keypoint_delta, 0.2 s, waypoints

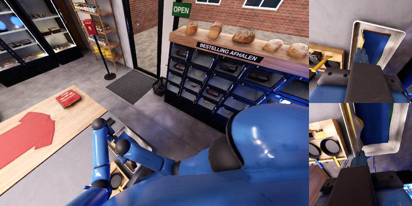R -170 762 159, -5 100 -2, 62 5 78, 2. L -327 762 282, -3 100 -3, 62 4 78, 2. Base. Camera 903, 0 77 64, 100 0 0

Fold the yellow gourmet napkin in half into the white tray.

R517520520499499494493501486 L516520515495500496501500504 B500500500
